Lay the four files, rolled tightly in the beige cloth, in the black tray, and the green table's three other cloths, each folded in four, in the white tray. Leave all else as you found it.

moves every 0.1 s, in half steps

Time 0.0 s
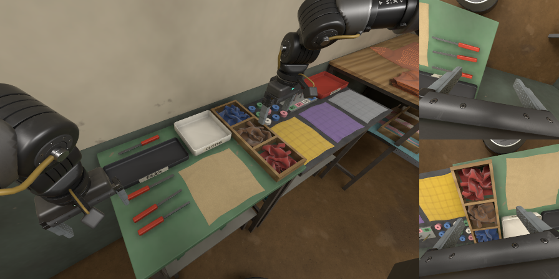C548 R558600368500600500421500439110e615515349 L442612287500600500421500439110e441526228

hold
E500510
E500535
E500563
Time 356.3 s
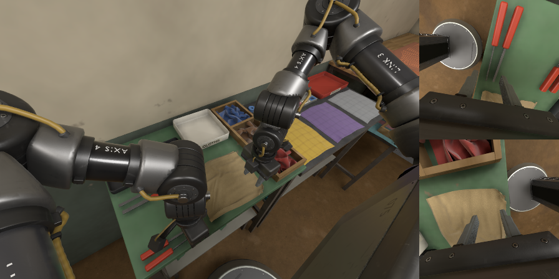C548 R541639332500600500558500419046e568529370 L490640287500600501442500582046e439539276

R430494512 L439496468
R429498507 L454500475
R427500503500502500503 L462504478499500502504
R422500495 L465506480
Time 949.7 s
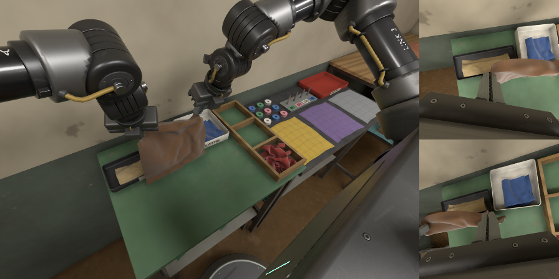C548 R494597367463589527580516558002e571514374 L455599341485590542598508520003e427520268

hold
R500500500
hold
hold
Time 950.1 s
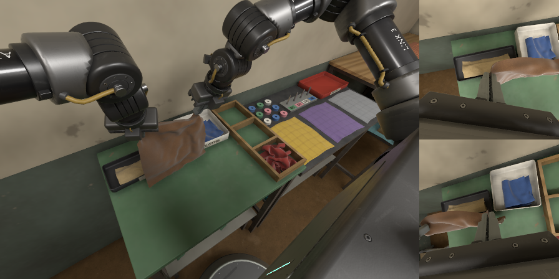C548 R494597367462589527580516558002e571515374 L455599341484589542598508519003e427521268

hold
L500500500
hold
hold
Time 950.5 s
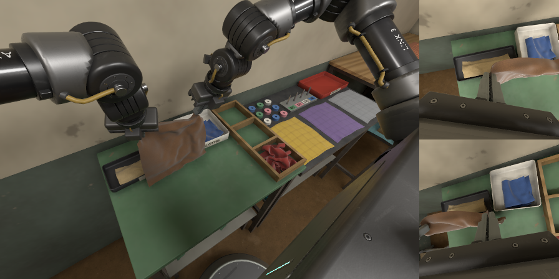C548 R494598367462589527580517558002e571515374 L455599341484589542598508519003e427521268

hold
hold
hold
hold
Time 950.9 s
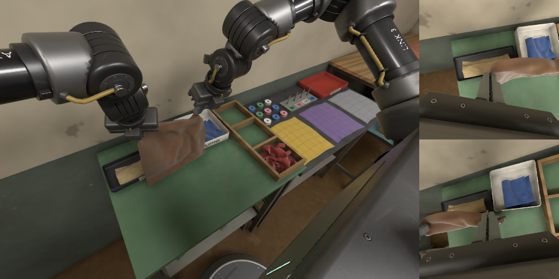C548 R494598367462589527580517558002e571515374 L455599341484589542598508519003e427521268

hold
hold
hold
R506508494 L505508492500502500500
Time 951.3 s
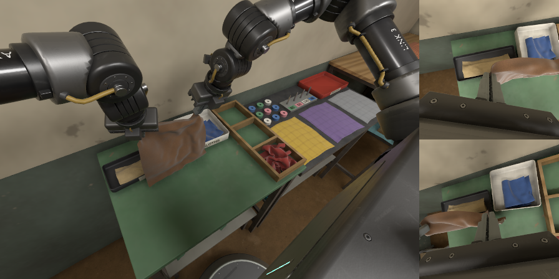C548 R494598367462589527580517558002e571515374 L455599341484589542598508519003e427521268

R511518486499502497500 L512518484498502499500
R518528476498502496500 L520530472497502498500
R521534471497500498500e493508500 L524536466497502498500e500508504
R524538470495500497500 L527538465495500497500
